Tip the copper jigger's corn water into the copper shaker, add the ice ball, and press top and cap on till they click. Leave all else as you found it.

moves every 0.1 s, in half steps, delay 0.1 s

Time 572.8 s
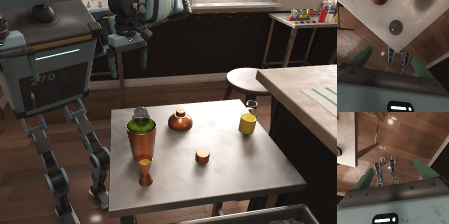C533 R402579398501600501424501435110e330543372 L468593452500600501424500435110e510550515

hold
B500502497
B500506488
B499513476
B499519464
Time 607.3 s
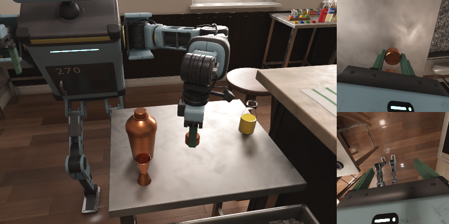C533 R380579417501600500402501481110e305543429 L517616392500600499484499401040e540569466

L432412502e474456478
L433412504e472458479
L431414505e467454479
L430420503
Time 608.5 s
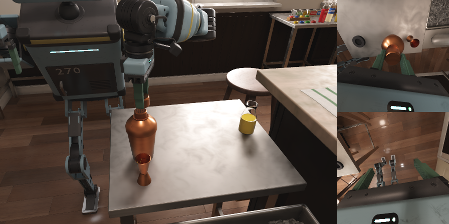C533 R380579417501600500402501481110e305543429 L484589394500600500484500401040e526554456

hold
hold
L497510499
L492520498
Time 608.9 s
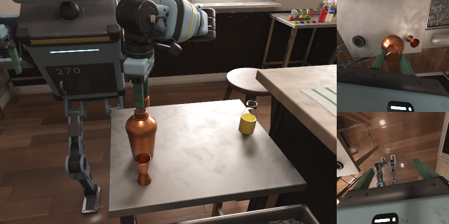C533 R380579417501600500402501481110e305543429 L484589394500600500484500401040e526554456

L494526497
L499524498
L500524500
L500524500
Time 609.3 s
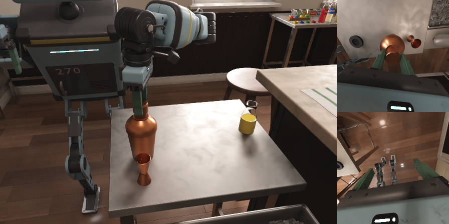C533 R380579417501600500402501481110e305543429 L483594394500600500484500401040e526556455

L500520500
L500512500500500500521
L500506500e501496502
hold
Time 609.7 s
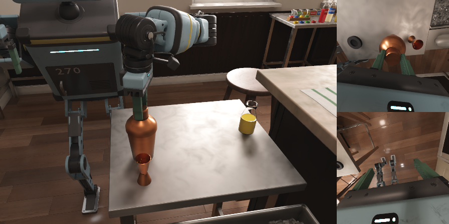C533 R380579417501600500402501481110e305543429 L483598394500600500484500401055e527558455

hold
L500496500
L500470500
L498448501
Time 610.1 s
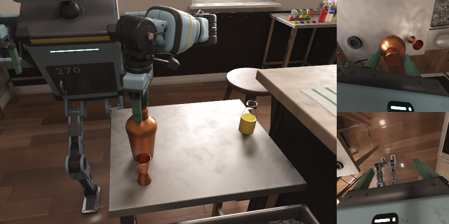C533 R380579417501600500402501481110e305543429 L483597394500600500484500401061e527557455

L498460501
hold
hold
L502500499500500500460
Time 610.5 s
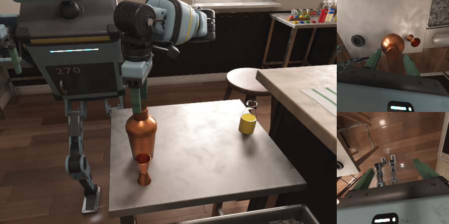C533 R380579417501600500402501481110e305543429 L483590394500600500484500401061e526554455

L500500500500500500460
L500500500500500500460
L500500500500500500471
hold
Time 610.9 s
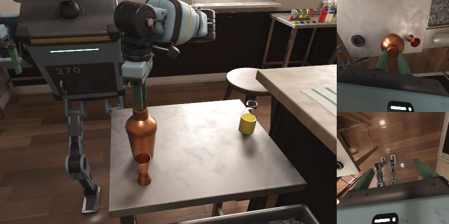C533 R380579417501600500402501481110e305543429 L483590394500600500484500401022e526554455

hold
L500502500
L500508500
L500518500
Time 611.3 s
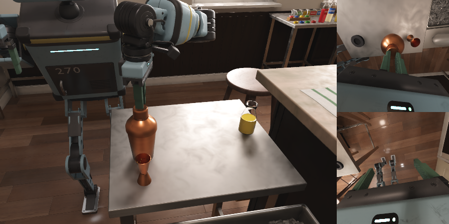C533 R380579417501600500402501481110e305543429 L483591394500600500484500401014e526555455

L500526500
L500530500
L499540498
L501550497
